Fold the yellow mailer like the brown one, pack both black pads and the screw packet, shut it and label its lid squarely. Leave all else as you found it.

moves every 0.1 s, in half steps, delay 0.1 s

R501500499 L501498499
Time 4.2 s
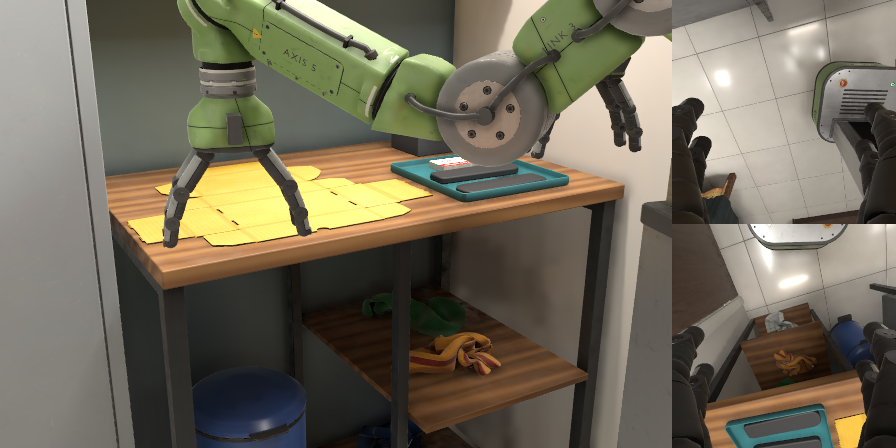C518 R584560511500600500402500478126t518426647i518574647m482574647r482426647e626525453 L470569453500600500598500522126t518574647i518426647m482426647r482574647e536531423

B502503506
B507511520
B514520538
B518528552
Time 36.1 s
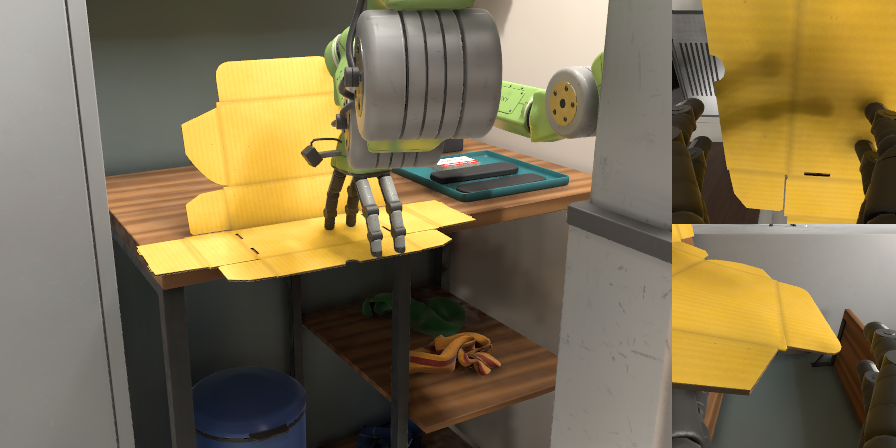C518 R499549563403492475508400501126t518427647i518574647m482574647r482426647e585544507 L507592511501600498456502590126t518574647i518426646m482426646r482573647e512537435

R507492476500498497500 L502532487520500509500
R512490469t500499500 L502536487524502510500
R514492466 L502538487525502514500
R514496466499498499500 L502538490525500514500r500495502
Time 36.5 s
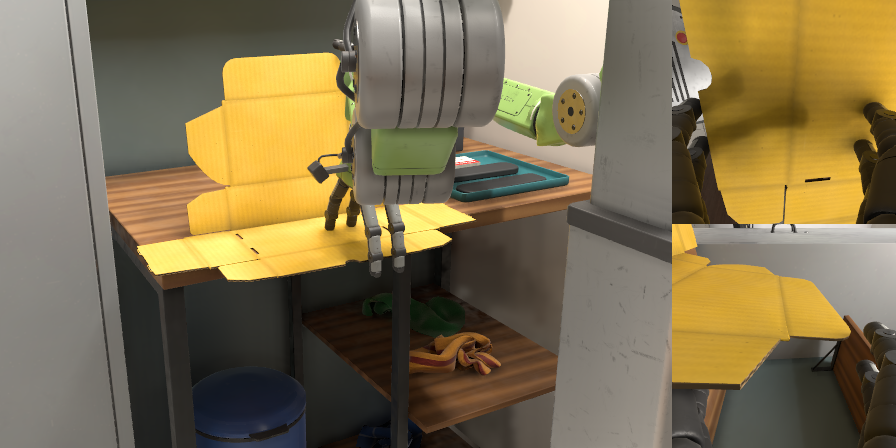C518 R501548558404493475507400501126t518426647i518574647m482574647r482426647e587547501 L507597511491598520458478588126t518574647i518426646m482426646r482574647e514544422

R513502465500498497500 L499536493527500513500
R513508465 L497536497527500513500
R513514465500500497500t501500500 L497536497528500514500
R510518468 L496536499528500514500r500494503
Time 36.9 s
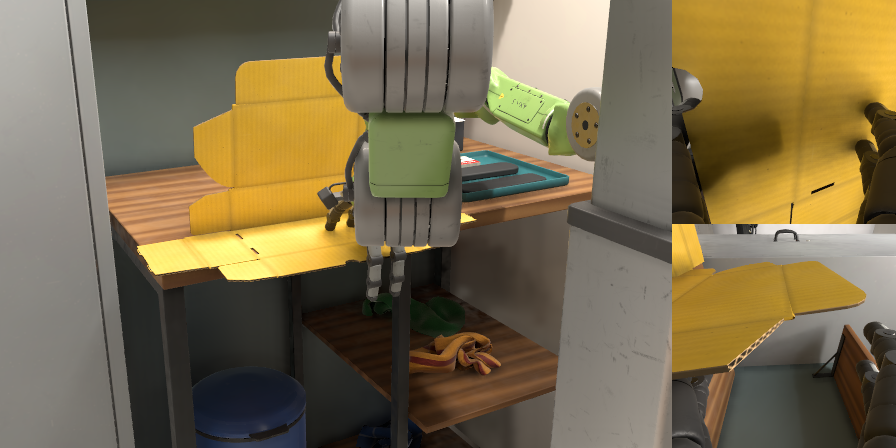C518 R504549550404495474505400500126t518427647i518574647m482574647r482426647e590550494 L507602511480588543462453580126t518575646i518426646m482426646r482575646e513549408

R509518472t501499499 L494534503527500513500t500494502
R506514477499498499500 L494532503525500512500
R497514480502498490500t501498499 L496528501517500509500
R485514479507500476500 L497518500506500503500r500492503
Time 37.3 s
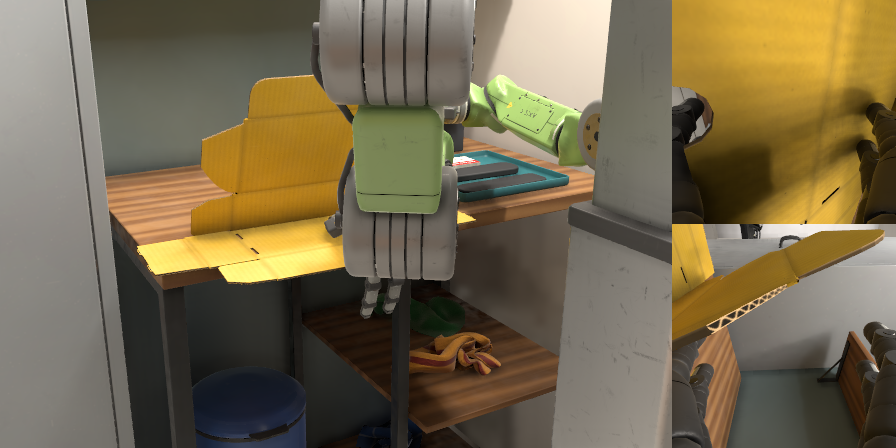C518 R505553544404501473499400499126t519427647i518574647m482574647r482426647e592552489 L506606513472575560469433568126t518576646i518426646m482426646r482576646e511552400

R478516474510500465500t500497499 Lt500492502
R473518473510500459500 Lr500491503
R469524474510500456500 L497512497r500491503
R468528476512500455500
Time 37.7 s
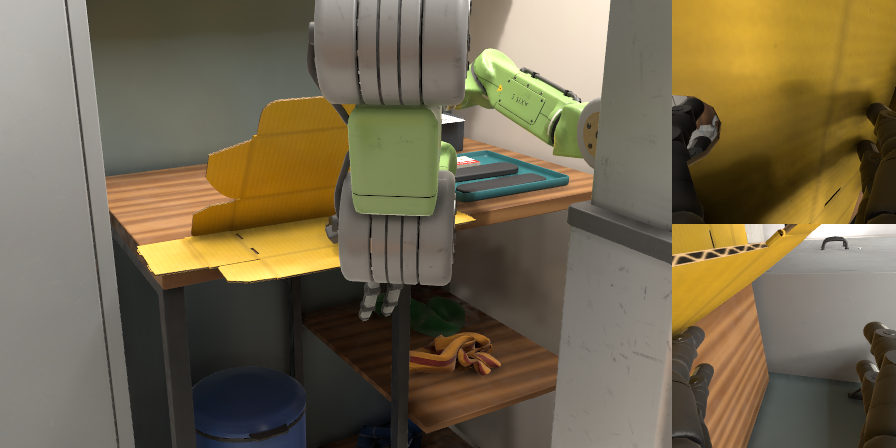C518 R500558540408529475472404492126t518427647i518574647m482574647r482426647e590550487 L506606513472574561468433567126t518575646i518426646m482426646r482576646e511552399

R469530477513500456500 Lt501491503r500490503
R468534478515502455500
R470538481513502453500 Lt500491504i500500501
R476538481512500455500t501497499 Lt500491504r500489504
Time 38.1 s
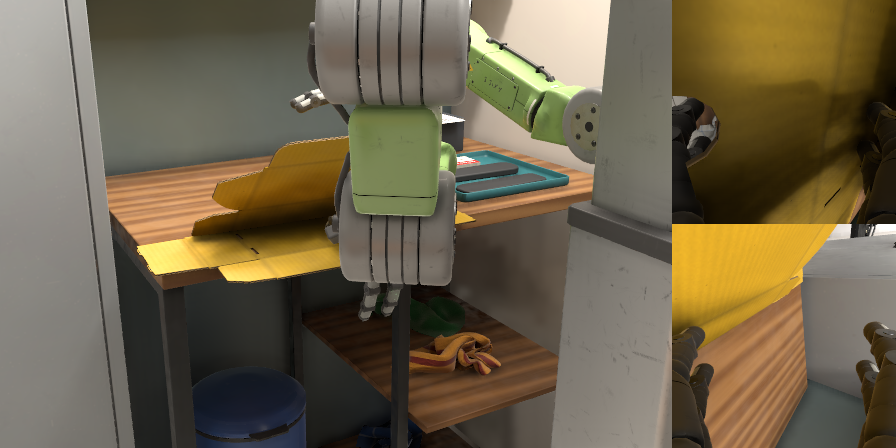C518 R493566535423561480442420483126t518428647i518574647m482574647r482426647e584546487 L506606513472574561469433567126t519575646i518426646m482426646r482575646e511552400

R482542479512500458500
R486544477510502462500t501494498 Lt500490504
R490540479506502472500t502492497
R497530486500500486500t503490496 Lt500490503m500500501r500489504
